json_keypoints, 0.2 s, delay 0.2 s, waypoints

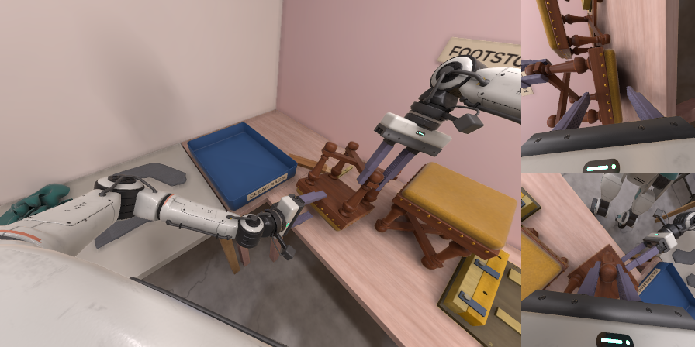R 535 -147 964, -28 22 -93, -8 96 26, 36. L 508 -33 833, 74 -57 -35, -28 21 -94, 88. Base. Camera 146 27 1314, 66 23 -72, 33 -94 0
{"right": {"points": [568.2, -173.8, 1076.0, 536.9, -174.2, 956.8, 532.2, -120.0, 971.1]}, "left": {"points": [418.9, 36.0, 874.7, 492.7, -21.3, 782.0, 523.0, -44.2, 883.2]}, "base": [0.0, 0.0, 0.000]}

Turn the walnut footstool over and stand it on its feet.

{"right": {"points": [568.6, -174.3, 1076.3, 536.2, -157.7, 961.4, 534.6, -137.3, 966.8]}, "left": {"points": [444.8, 17.1, 865.4, 517.6, -39.0, 771.1, 549.0, -63.0, 871.8]}, "base": [0.1, 0.1, 0.000]}
